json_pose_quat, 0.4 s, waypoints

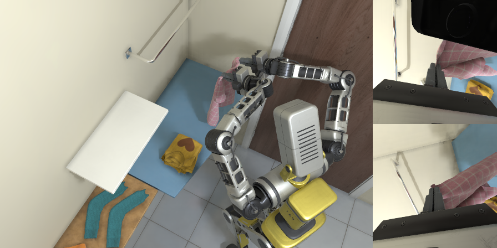R 546 -103 438, 86 28 -42, -42 -8 -91, 1. L 525 8 430, 88 23 -42, -41 -8 -91, 2. Base. Camera -145 624 1554, 43 -27 -86, -53 -85 0
{"right": {"position": [0.546, -0.103, 0.438], "rotation": [0.443, -0.669, 0.513, -0.306], "gripper": 0.001}, "left": {"position": [0.525, 0.008, 0.430], "rotation": [0.431, -0.659, 0.524, -0.323], "gripper": 0.002}, "base": [0.000, 0.000, 0.000]}

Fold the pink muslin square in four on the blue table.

{"right": {"rotation": [0.443, -0.668, 0.513, -0.306], "gripper": 0.000}, "left": {"rotation": [0.431, -0.659, 0.524, -0.324], "gripper": 0.000}}
